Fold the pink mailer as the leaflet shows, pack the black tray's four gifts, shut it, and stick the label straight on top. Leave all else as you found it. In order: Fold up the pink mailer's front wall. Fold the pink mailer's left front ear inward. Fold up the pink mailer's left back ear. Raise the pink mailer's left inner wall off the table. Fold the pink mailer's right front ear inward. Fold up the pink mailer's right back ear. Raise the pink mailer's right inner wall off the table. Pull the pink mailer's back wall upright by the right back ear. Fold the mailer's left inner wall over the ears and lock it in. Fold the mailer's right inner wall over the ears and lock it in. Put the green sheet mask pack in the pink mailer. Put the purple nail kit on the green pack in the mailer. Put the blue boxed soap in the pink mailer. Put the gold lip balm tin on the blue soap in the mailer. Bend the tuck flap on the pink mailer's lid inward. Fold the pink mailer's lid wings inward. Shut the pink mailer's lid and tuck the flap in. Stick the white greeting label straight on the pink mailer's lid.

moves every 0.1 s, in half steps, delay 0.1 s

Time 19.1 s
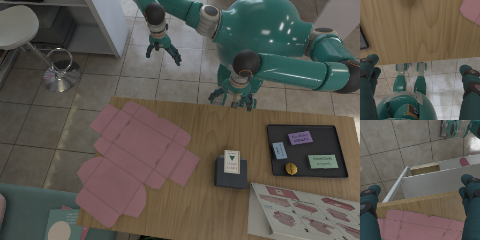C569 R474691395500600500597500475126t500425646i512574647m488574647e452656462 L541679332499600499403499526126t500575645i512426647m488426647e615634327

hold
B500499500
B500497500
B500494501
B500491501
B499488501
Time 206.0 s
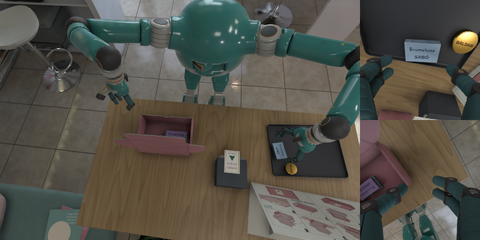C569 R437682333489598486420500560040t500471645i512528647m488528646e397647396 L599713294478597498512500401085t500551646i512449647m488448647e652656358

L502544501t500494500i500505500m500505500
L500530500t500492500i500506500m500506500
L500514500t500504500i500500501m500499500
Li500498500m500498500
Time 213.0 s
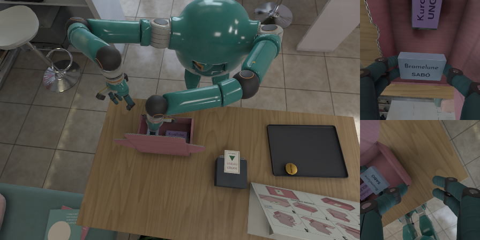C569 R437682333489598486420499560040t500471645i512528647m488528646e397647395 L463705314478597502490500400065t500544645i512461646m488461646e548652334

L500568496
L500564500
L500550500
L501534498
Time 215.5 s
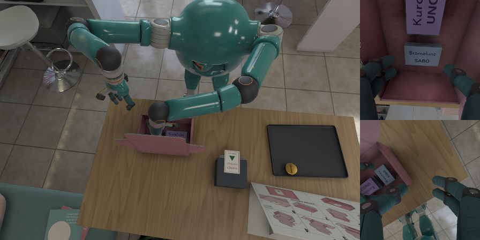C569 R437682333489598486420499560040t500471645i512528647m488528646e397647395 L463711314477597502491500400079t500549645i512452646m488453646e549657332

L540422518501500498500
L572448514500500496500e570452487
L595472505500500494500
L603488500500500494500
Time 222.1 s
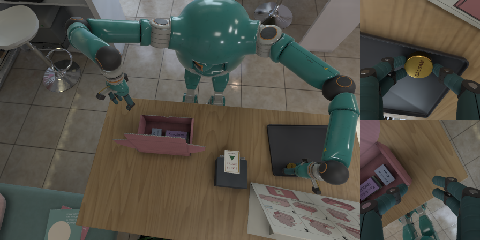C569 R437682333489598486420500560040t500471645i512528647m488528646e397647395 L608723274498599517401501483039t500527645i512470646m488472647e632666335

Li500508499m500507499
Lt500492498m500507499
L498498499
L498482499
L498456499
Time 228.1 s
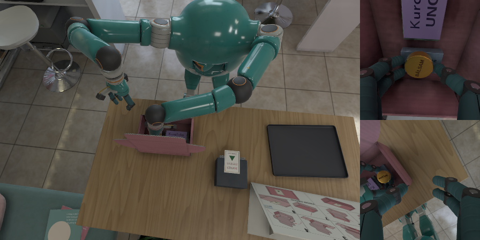C569 R437682333489598486420499560040t500471645i512528647m488528646e397647395 L463718313483599502490500400051t500533646i512465647m488466647e545660333

Li500499500
Li500502500
hold
L500494500
L499468502
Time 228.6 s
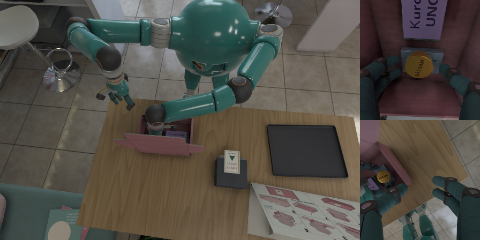C569 R437682333489598486420499560040t500471645i512528647m488528646e397647395 L463718313483599502490500400063t500540646i512459647m488461647e545660333

L500440504
L501428509
L501426513
L503428520
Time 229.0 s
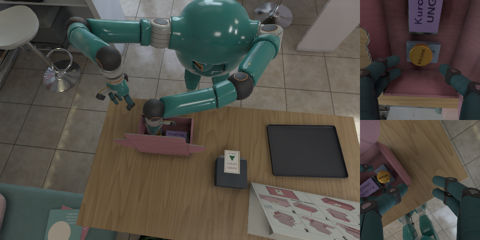C569 R437682333489598486420499560040t500471645i512528647m488528646e397647395 L463708314483599502490500400063t500541646i512460647m488461647e545655335

L502434522
L500460515
L500488504
hold
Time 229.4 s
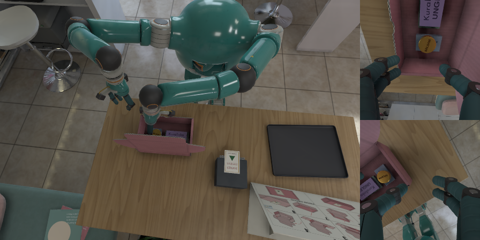C569 R437682333489598486420500560040t500471645i512528647m488528646e397647395 L463695318483599502490500400063t500541646i512460647m488461647e545648337

hold
L500500500
hold
B499498500
B496494501
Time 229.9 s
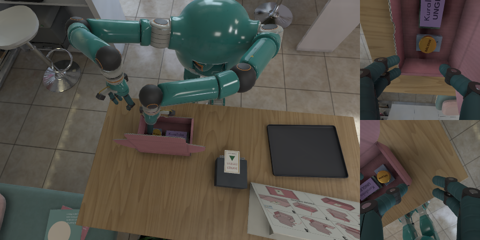C569 R437682333489598486420499560040t500471645i512528647m488528646e397647395 L464695318483599502490500400063t500541646i512460647m488461647e545648337

B492487502
B488480503
B484475504
B481471505
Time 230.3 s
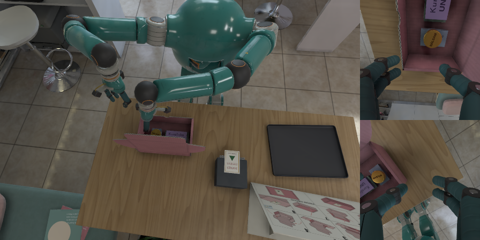C569 R432682337489598486420499559040t500471645i512528647m488528646e393647398 L459695323483599502491500400063t500541646i512460647m488461647e541648341

B480468505
B479466505
B479466505
B480468505
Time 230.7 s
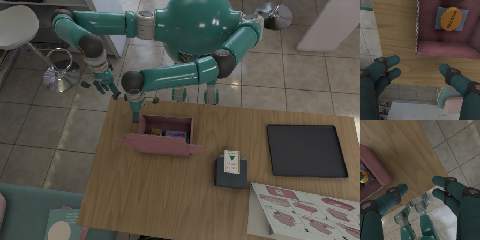C569 R420682346489598486419499558040t500471645i512528647m488528646e381647407 L447695332483599501492500400063t500541646i512460647m488461647e529648352

B482471505
B484475504
B487480503
B491486502
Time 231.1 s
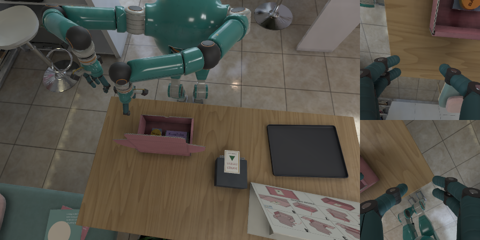C569 R410682354489598486418500557040t500471645i512528647m488528646e369647414 L437695340483599501494500400063t500541646i512460647m488461647e519648361

B496492502
hold
hold
hold
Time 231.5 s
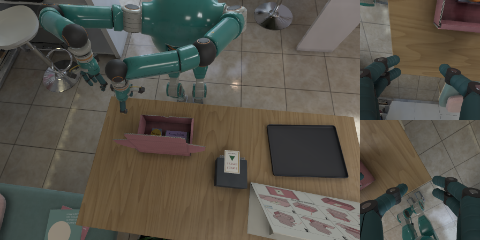C569 R407682356490598486418500557040t500471645i512528647m488528646e365647416 L435695342483599501494500400063t500541646i512460647m488461647e515648364

hold
hold
hold
hold
R506492490494490500500t500497500i500502500m500502500 L520494493494514498500t500496500i500504500m500504500
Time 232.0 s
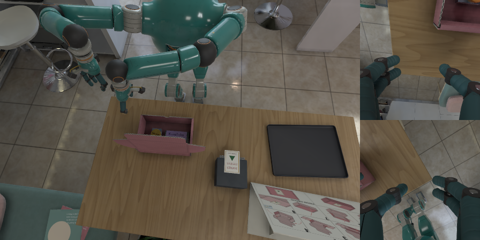C569 R408682356489598486418499557040t500471645i512528647m488528646e366647416 L435695342483599501494500400063t500541646i512460647m488461647e515648364

R511486477488480502500 L538488485488528497500t500488500i500512500m500512500
R514484471486476503500t500498500i500502500 L547484480486534497500t500492500i500508500m500507500
R514484471486476503500 L547484480486534497500t500495499i500504499
R513484473487476501500 L544486481486534497500t500497500i500503500m500503500
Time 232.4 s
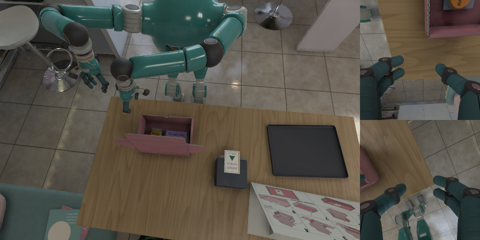C569 R410679351491597477411502546044t500469645i512530647m488530646e366647415 L442692339485599497477493403047t500532646i512468647m488468647e522645362

R513484473487476501500 L545486484486534497500t500496499i500503499m500504499
R513484473487476501500 L546486482487534495500t500490498i500508499m500508498
R515484474487476501500 L546484482487532495500t500499500i500501500m500502500
R513486473486476503500 L544486481486532497500t500494499i500505499m500505499
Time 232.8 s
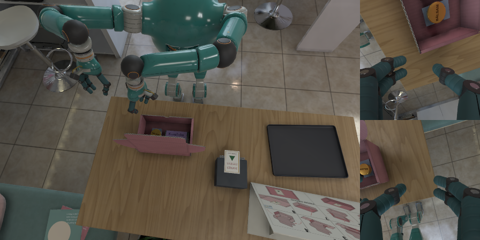C569 R412676345495594466404505529044t500469645i512530647m488530646e366647414 L452689335486598490453484413039t500528645i512471646m488472646e532643359

R513486473486476503500 L544486481486534497500t500504501i500499501m500498501
R513484473487476501500 L546486482486534497500t500503501
R511484472487476501500 L546486482486534497500
R511484472487476501500 L546486482486532497500
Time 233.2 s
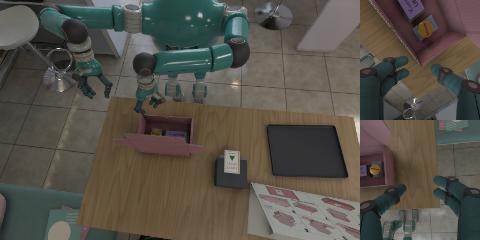C569 R416672339500590456401505510044t500469645i512530647m488530646e367647414 L462686331485597483432477430037t500527645i512473646m488473646e542641357

R513484473487476501500 L546486482487532495500
R513486473485476500500 L546486482487534495500
R511486472484476502500 L546486482486534497500
R511484472486476503500 L546486482486532497500
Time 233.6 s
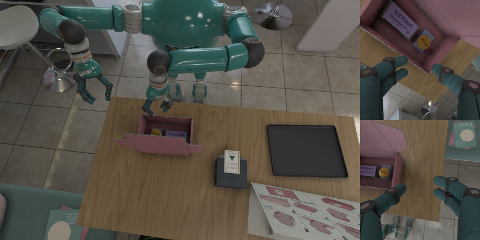C569 R419669332508585448400505491044t500469645i512530647m488530646e367647413 L472683326483596477416473452039t500529645i512472647m488472647e553641356

R514484471487476501500 L547486480486532497500
R514486471487476501500 L544486481486534497500
R511484472487476501500e502496501 L544486481486534497500
R513484473487476501500 L546486482486534497500e550500509
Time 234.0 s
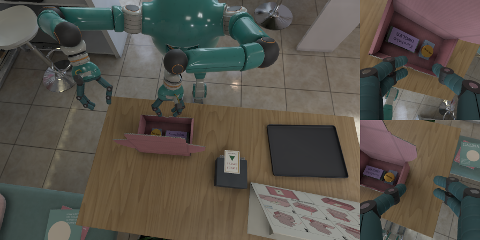C569 R421665326517579441404501473044t500469645i512530647m488530646e367648412 L482680322478593471407472478039t500529645i512472647m488472647e565642357

R513484473487476501500 L547484480486534497500
R514486471487476501500 L546484482486532497500
R512486470487476501500 L546488482487532495500
R512484470484476502500 L547486480487534495500
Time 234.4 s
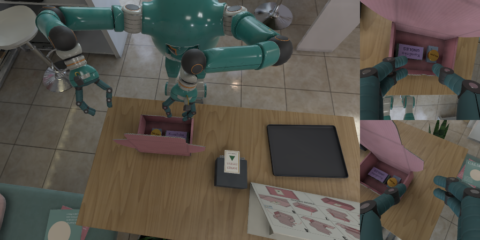C569 R424662319528573438410497456044t500469645i512530647m488530646e367647411 L492676318473591467404473505039t500529645i512472647m488472647e576643359

R511484472484476502500 L547486480486534497500
R513484473487476501500 L546486482486534497500
R514486471487476501500 L544486481486534497500
R514486471487476501500 L545486479486534497500
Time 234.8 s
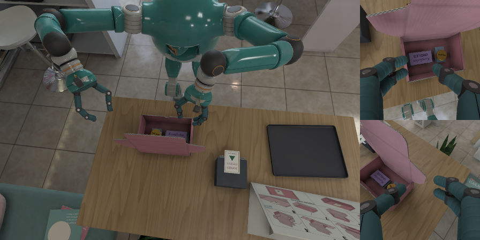C569 R427658313538567436420490441044t500469645i512530647m488530646e368648408 L502673314467588465408478532039t500529645i512472647m488472647e586645362

R512484470487476501500 L547486480486534497500
R512484470487476501500 L546486482484534496500
R514484471487476501500 L547486480484534496500
R516486472486476503500 L547486480486534497500
